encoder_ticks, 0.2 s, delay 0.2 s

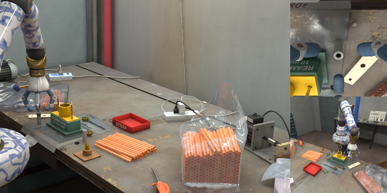R joints -25 39 19 102 -18 43 -7, 422 303 56, 0 0 -100, 49 87 0, 58, tips 0 -37 138, 32 18 139, -32 18 138. Torso joints 480. Base. Camera -387 -1312 718, 61 72 -32, 77 -64 2
1761,2487,2267,3206,1848,2533,1972,58,0,-37,138,32,18,139,-32,18,138,480,0,0,2048

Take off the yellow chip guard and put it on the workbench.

1795,2375,2245,3178,1929,2660,2075,58,0,-37,138,32,19,138,-32,19,138,480,0,0,2048
